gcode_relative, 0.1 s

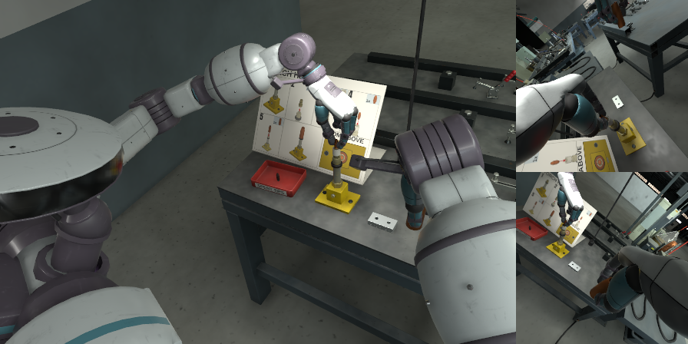R 664 -224 300, 0 0 -100, 90 44 0, 19, tips 21 38 153, 30 81 155, 6 75 155. L 792 111 218, 0 0 -100, -28 96 0, 0, tips 21 -46 152, 24 -70 155, 9 -55 79. Camera 199 -498 849, 38 67 -64, 80 -59 -14

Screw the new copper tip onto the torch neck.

T1 G91 G1 X0.0 Y0.0 Z0.0 A0.0 B0.0 C0.0 S4.1
T2 G91 G1 X0.0 Y0.0 Z0.0 A0.1 B-0.2 C-5.1 S0.0
T2 M100 (thumb) -1.6 7.5 2.9
T2 M100 (index) -1.5 -8.4 3.5
